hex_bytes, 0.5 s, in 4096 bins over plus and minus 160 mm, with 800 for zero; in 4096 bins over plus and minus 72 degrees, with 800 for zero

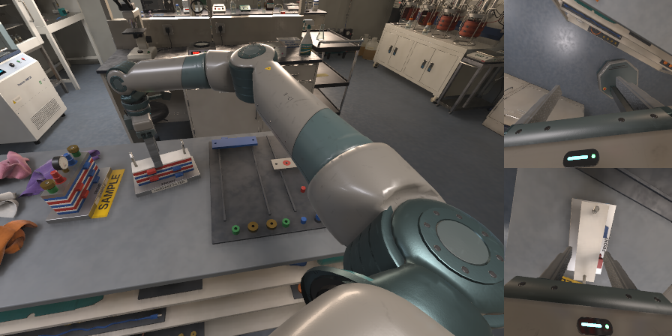R -319 472 573, 0 100 0, 43 0 -90, 73. L -500 197 -103, 1 100 0, 73 -1 69, 128. Base. Head -43 42. Camera 577, 0 68 74, 100 0 0

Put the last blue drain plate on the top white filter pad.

BCF70556080280288B6E6800800800800800800000800800800800800
